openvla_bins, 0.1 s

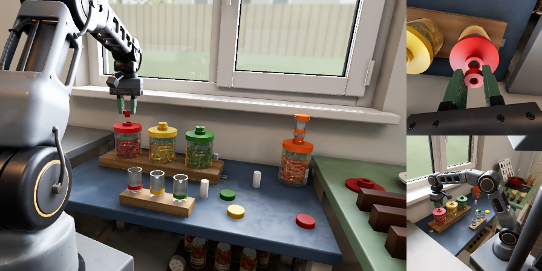R -250 -84 813, -5 96 26, -100 -3 -9, 26. Base. Camera 338, 5 -96 -27

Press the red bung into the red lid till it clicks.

128 129 129 128 133 129 37 128 128 128
